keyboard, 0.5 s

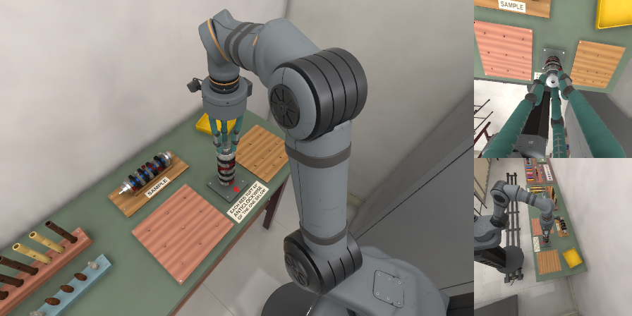R -19 518 436, 0 100 0, -18 0 98, 30. Base. Camera 726, 2 80 60, 100 -2 0

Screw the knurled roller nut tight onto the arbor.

> e54 x6
